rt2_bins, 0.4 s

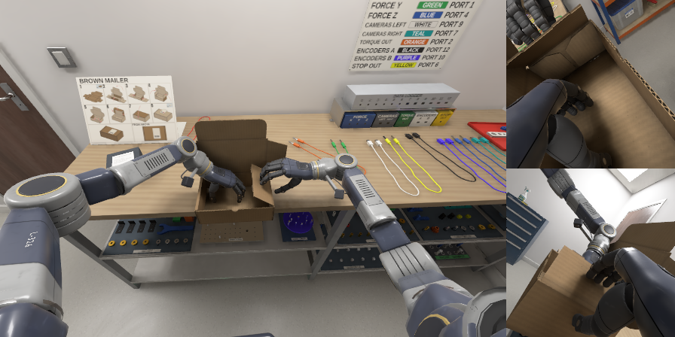R 538 -105 974, 5 71 -70, 4 70 71, 56, tips 15 11 124, 21 82 126, 4 82 125, -12 83 121, -28 85 109. L 555 45 897, -9 -1 -100, 3 100 -1, 73, tips 14 -2 124, 21 -89 125, 4 -90 124, -13 -90 122, -28 -92 108. Base. Head -5 44. Camera 113 -9 1471, 72 -6 -70, -9 -100 0

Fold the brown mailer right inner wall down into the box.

0 141 137 122 79 107 133 106 128 128 128 128 128 128 128 128 128 128 128 128 128 128 128 128 128 128 128 128 128 69 128 128 128 128 128 128 128 128 128 128 128 128 128 128 128 128 128 128 128 128
